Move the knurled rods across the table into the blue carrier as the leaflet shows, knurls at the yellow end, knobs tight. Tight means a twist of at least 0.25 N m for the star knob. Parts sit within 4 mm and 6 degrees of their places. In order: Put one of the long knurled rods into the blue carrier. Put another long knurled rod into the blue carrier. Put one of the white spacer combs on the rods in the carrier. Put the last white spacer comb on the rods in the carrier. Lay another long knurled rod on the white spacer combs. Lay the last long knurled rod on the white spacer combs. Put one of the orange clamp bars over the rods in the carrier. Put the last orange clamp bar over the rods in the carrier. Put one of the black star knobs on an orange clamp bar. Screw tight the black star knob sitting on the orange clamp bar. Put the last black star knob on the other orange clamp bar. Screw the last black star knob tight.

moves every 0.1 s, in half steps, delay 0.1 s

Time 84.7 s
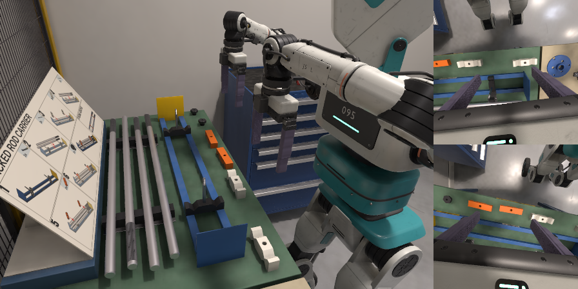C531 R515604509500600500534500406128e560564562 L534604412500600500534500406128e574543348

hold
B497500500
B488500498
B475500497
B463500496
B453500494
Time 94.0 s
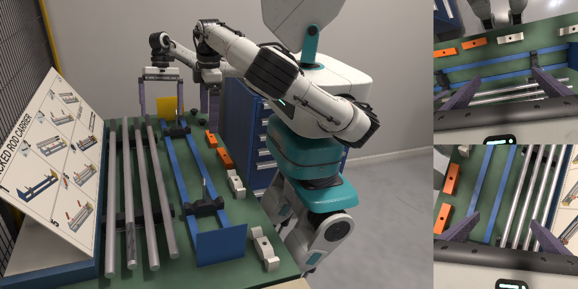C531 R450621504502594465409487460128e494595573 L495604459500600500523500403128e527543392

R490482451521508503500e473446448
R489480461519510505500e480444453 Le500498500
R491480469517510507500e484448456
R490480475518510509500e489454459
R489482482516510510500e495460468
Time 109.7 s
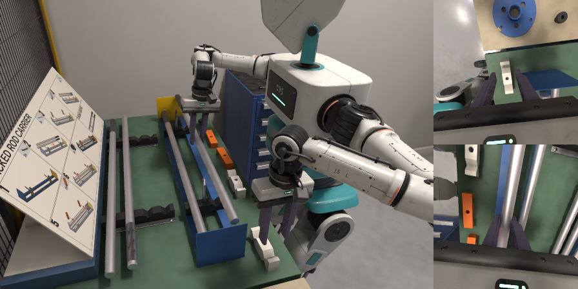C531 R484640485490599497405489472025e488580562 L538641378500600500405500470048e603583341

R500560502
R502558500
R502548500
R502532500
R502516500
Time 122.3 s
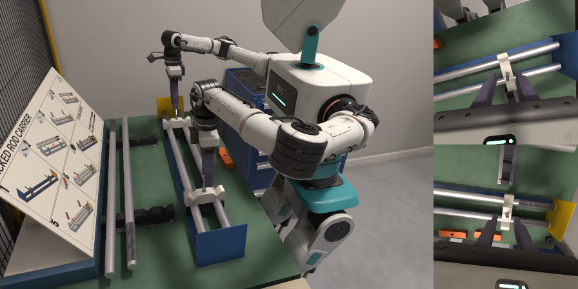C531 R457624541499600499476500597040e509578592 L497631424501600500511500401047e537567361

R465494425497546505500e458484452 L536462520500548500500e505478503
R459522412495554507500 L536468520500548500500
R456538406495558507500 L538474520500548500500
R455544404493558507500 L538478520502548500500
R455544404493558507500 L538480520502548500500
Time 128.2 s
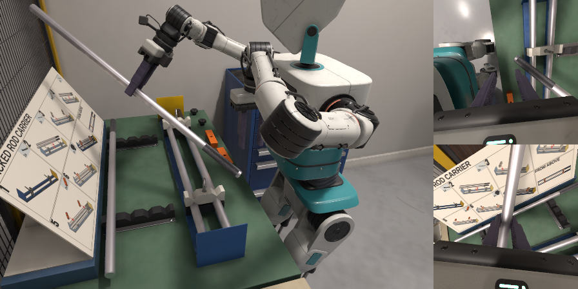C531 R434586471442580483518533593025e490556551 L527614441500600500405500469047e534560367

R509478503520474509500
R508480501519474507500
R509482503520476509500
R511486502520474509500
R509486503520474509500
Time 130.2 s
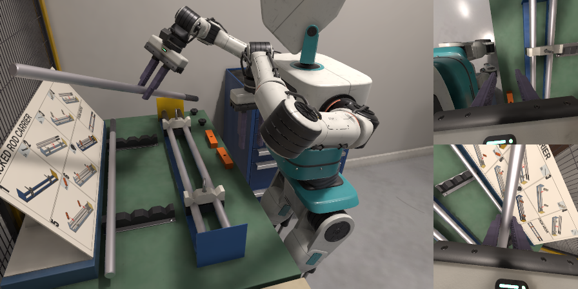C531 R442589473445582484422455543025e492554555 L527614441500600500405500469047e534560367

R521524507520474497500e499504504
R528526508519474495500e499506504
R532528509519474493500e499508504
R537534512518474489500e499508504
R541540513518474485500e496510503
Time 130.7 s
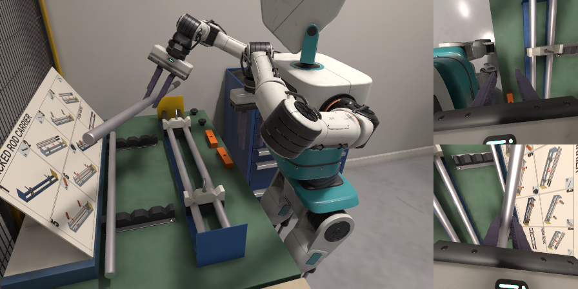C531 R449598475453587486412455511025e491557557 L527614441500600500405500469047e534560367

R547546512517476481500e494516501
R551550514517478479500e494516499
R551560516514478477500e494520501
R549568514512478478500e492528503
R541578513511484482500e490536502
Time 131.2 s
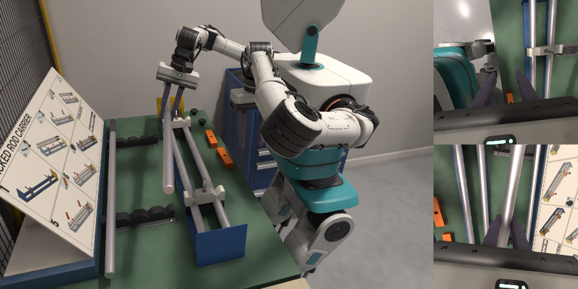C531 R461615479475596492405473482025e489563558 L527614441500600500405500469047e534560367

R530578509508490488500e492532499
R517564505503494493500e494528501
R506540501e498516500
R502516500
R502498500
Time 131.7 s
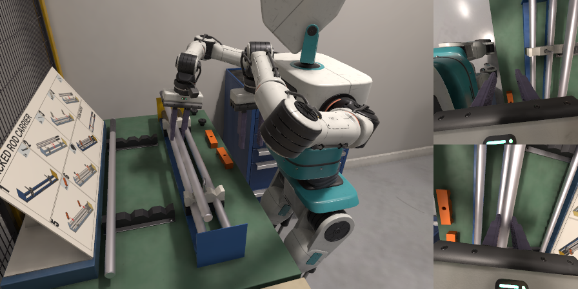C531 R466633480483598494405482473025e488570558 L527614441500600500405500469047e534560367

hold
hold
R502492500502500500500
hold
R502498502500498500500
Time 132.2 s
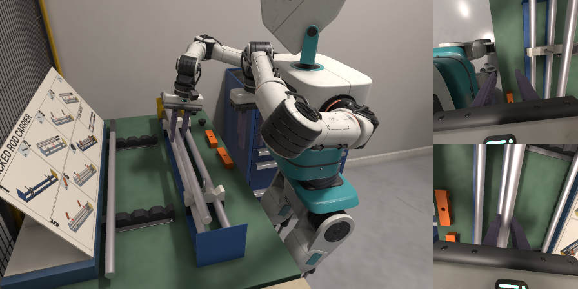C531 R467633480483598496405483473025e488570557 L527614441500600500405500469047e534560367

R500510502500498500500
R500520502
R500526502
R502530500
R502534500
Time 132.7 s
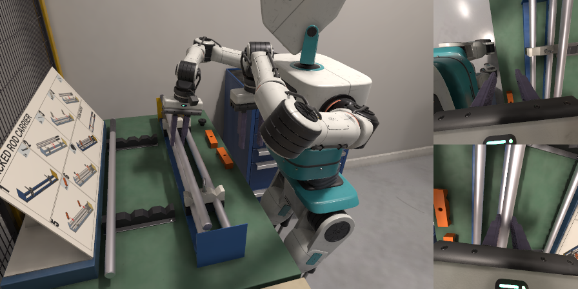C531 R466640480484599496405483472025e487573558 L527614441500600500405500469047e534560367

R502530500
R502518500
R502506500
R502498502502498500500
hold
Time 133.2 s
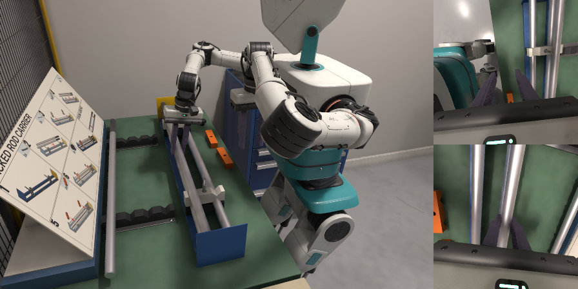C531 R466646480483598495405483473025e487576558 L527614441500600500405500469047e534560367

hold
hold
R502494500500500500500
hold
hold
hold
R502492500
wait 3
R500500500500500500515
hold
hold
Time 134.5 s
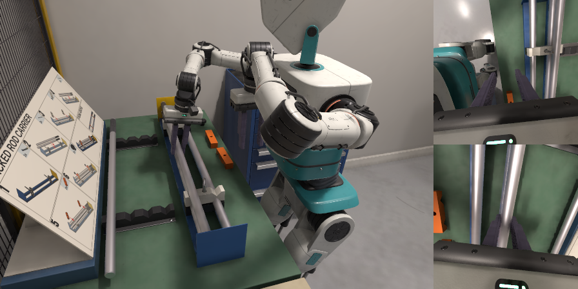C531 R466646480484599495405483473025e487576558 L527614441500600500405500469047e534560367

hold
hold
hold
R502496502
R505480503502498502500
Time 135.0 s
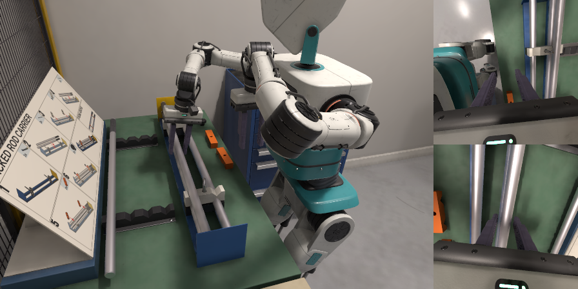C531 R467646480484599495405483473040e487576558 L527614441500600500405500469047e534560367

R507460503502498502493
R506442499
R495436497498500502500
R470452489497500507500
R444476483497500509500
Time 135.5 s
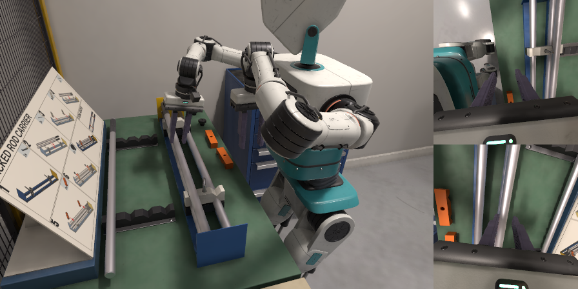C531 R466633480482598495406481472033e488571558 L527614441500600500405500469047e534560367

R418502473496500511500
R404522470496500515500
R397532469494500515500
R397534467495500517500
R395534467495500517500
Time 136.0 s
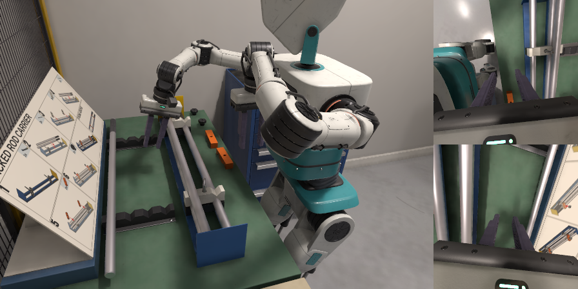C531 R439637472469595492409468473033e485575548 L527614441500600500405500469047e534560367

R397534467495500517500e493518459
R404536470494500515500
R414532474494500515500
R442532481
R466526490499500506500
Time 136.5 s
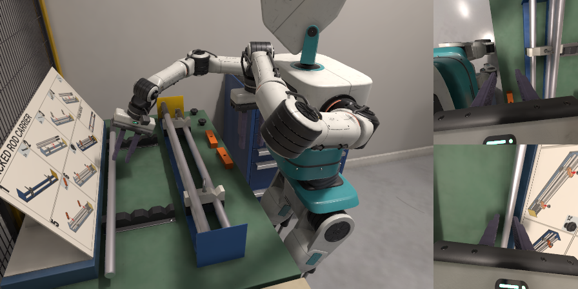C531 R417646465459591488413458474033e483579538 L527614441500600500405500469047e534560367

R485516494499500504500
hold
hold
R498502500
R492514499
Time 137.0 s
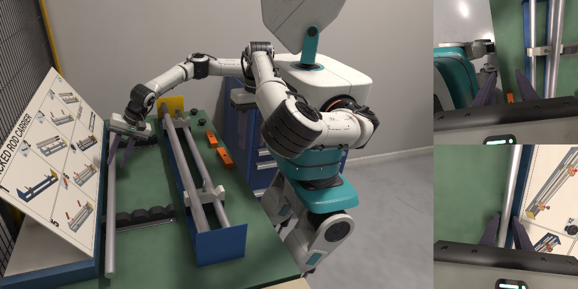C531 R414648464458590488414456474033e483582535 L527614441500600500405500469047e534560367

R487528496
R483538495
R481540493
R485534494
R489522496
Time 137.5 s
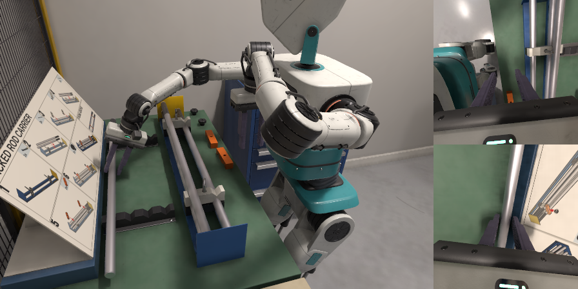C531 R410657462458590488414456475033e483586531 L527614441500600500405500469047e534560367

R496512499
hold
hold
R500498500500500500468
hold
hold
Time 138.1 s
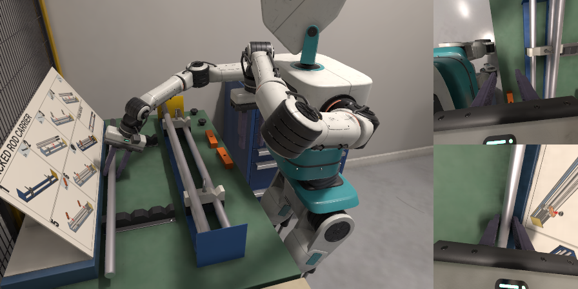C531 R409659462458590488414456475033e483588529 L527614441500600500405500469047e534560367

R500500500
hold
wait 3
R500478500
R502454500
R509426503
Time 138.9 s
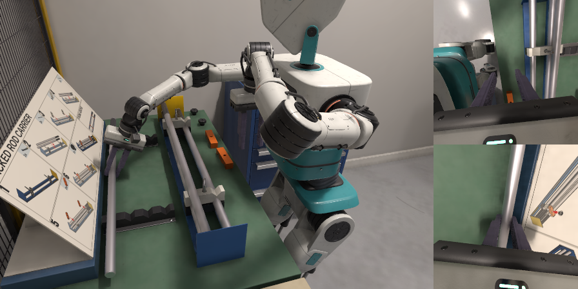C531 R409657462459590488413457474025e483587530 L527614441500600500405500469047e534560367

R525414506500500500500
R553418515501500496500
R579432523501500492500
R594450531500500490500
R603462531502500489500
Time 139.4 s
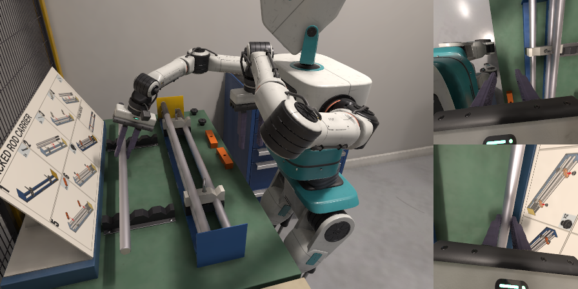C531 R423640467462592490412461474025e483578538 L527614441500600500405500469047e534560367

R605466531502498489500
R605466531502498489500
R605466531502500488500
R605466531504500489500
R605466531502498489500e514478536
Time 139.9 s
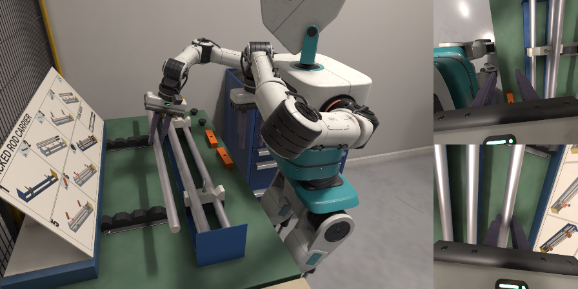C531 R454632476472596492408471474025e487571555 L527614441500600500405500469047e534560367

R605468531502498489500e514480534
R603470531502500488500e515478528
R598478530504500489500e512482522
R579488523505498491500e509488515
R558502517503498493500e504498512
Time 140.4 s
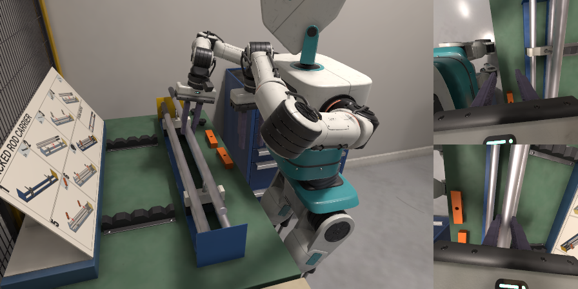C531 R480627484481598495406480472025e490567562 L527614441500600500405500469047e534560367

R530516511e501508508
R511524504e499512504
R502514500e498508500
R502500498e500498498
R502492498500500500500e500496500
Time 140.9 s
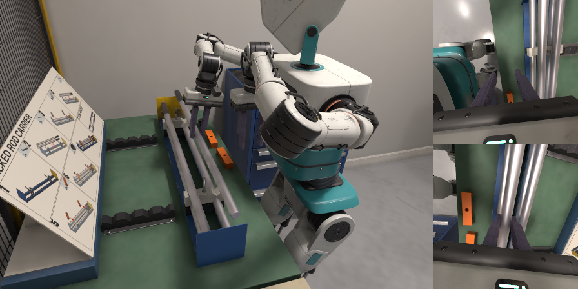C531 R484632485483598495406482472025e490569563 L527614441500600500405500469047e534560367

R502492500e500498500
Re500498502
hold
hold
R502504498
R502516498
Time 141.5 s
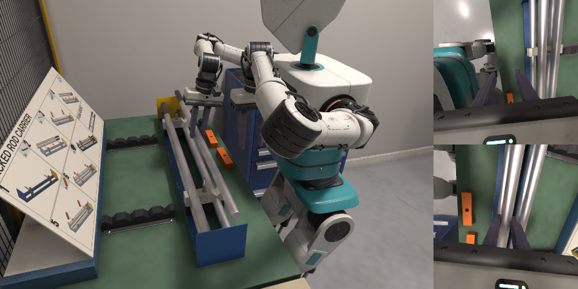C531 R484633485483598495406482472025e490569563 L527614441500600500405500469047e534560367

R502524500
R502528500
R502534500500502500500
R502534500
R500526502500500500500
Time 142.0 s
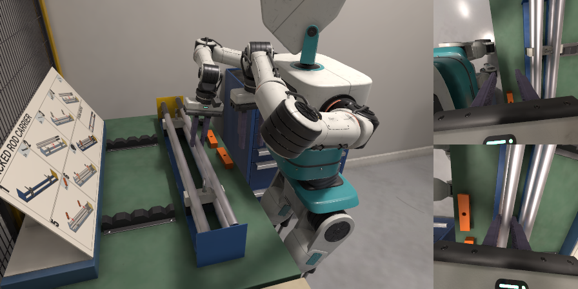C531 R484643485483598495405483473025e489575563 L527614441500600500405500469047e534560367

R500514500
hold
R502498500
hold
hold
R502494500
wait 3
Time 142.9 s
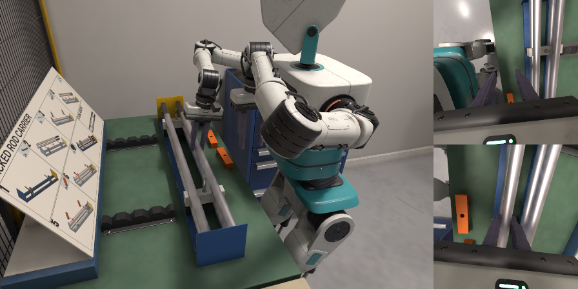C531 R484645485483598495405483473025e489576563 L527614441500600500405500469047e534560367

hold
hold
hold
hold
R502492500500500500515
R502500500
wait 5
R503486504 L496506511
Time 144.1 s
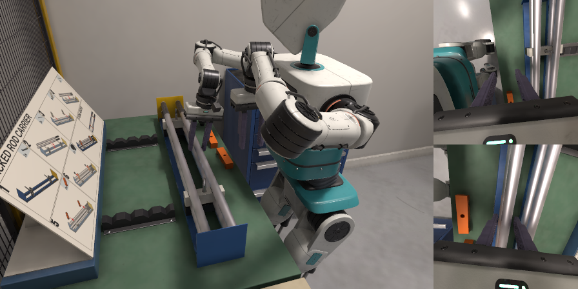C531 R484645485483598495405482473040e489576563 L527614441500600500405500469047e534560367

R507464507500500500509 L491518530
R512444522500500498500 L485532555
R516432544501502496500 L478544577
R514446571501502494500 L474550588
R512476593503502491500 L471552592
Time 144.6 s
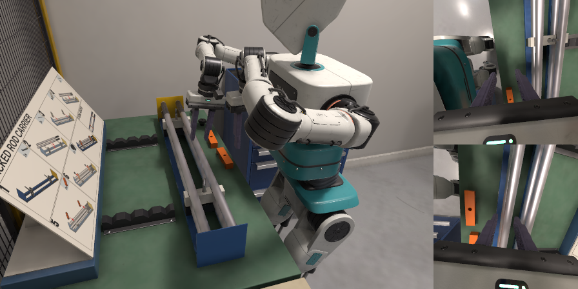C531 R486634490484599495405484473049e492571568 L524620452500600500405500469047e525561377

R510506608503502491500 L472554596
R507530612505502491500 L472554596e463518593
R503544613504502489500 L473556594e471520592
R502550611504502489500 L473556592e478522589
R504554607505502491500 L473558590
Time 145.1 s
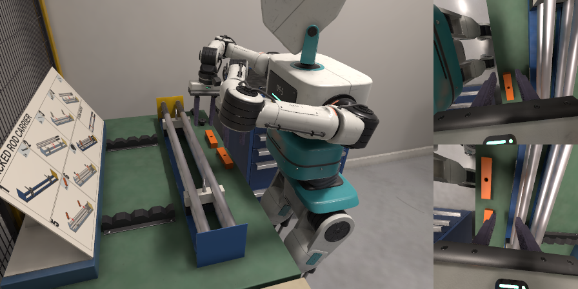C531 R488636519492600497404492474049e510577593 L517635477501600499405500469047e514566403

R503554603505502491500 L474558586
R502550583503502493500 L479550568
R501542555 L485540545
R499526529502500498500 L491526522
R498510511 L497510507
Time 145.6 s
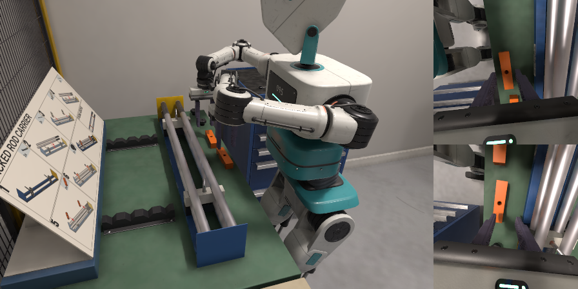C531 R489650543499600499403499476049e531584606 L511650497500600499405500469047e511574423

R500502502502500500500
hold
hold
L500510500
L500526500
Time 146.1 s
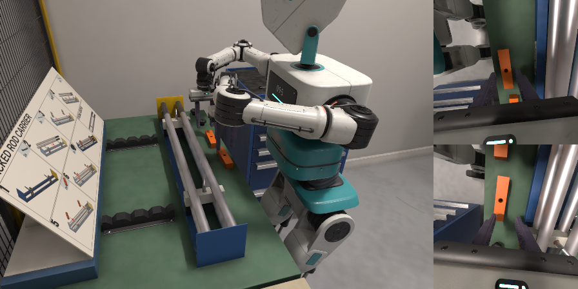C531 R489652544500600500403500476049e531584607 L511651498500600500405500469047e511575424

L500540500
L500546500
L500540500
L500528500
L500516500
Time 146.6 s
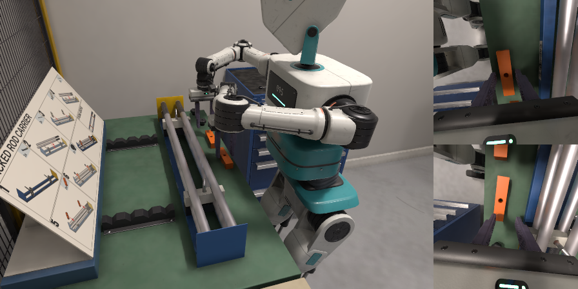C531 R489652544500600500403500476049e531584607 L511661498500600500405500469047e511580424

L500506500
hold
L500500500500500500460
L500500500500500500460
L500500500500500500460
L500500500500500500460
